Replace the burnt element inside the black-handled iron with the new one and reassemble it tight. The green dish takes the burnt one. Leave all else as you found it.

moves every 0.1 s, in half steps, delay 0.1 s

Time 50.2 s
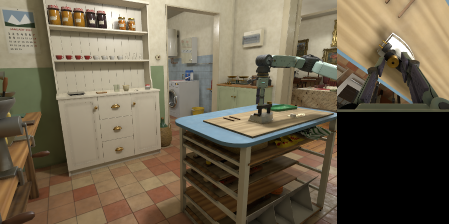C512 R638548545500600500551500586037e724491573

R500500500501616501500
R500500500500618500500e501504501
R500498500500618500500e499506501
R499500501500616500500e500502500
R500500500500616500500e500506503
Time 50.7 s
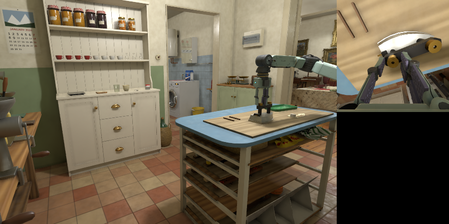C512 R638548545500600500600500504037e724492573

R500500500500614500500
R500500500500582500500
R500500500500546500500
R500500500500522500500
hold
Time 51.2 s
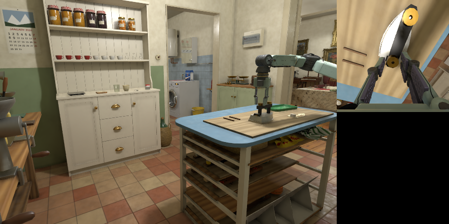C512 R638548545500600500575500434037e724490572

hold
R501500499500490500480
R501500499500474500500
R500500500500438500500
R500500500500400500500e496530510
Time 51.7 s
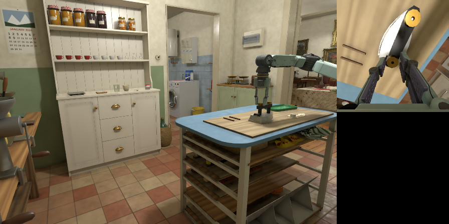C512 R638548545500600500588500453026e724492573

R501500499500384500500
R501500499500380500500
R500500500500382500500
R500500500500380500500
R500500500500384500500
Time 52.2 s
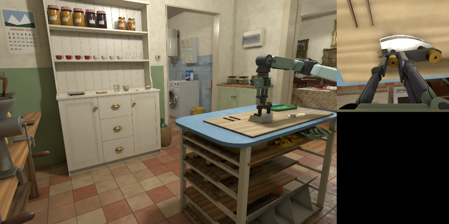C512 R638548545500600500582500558025e723499575

R500500500500380500500
R500500500501380499500
R500502500501384499500
R500502500500382500500e500500500
R500502500500382500500
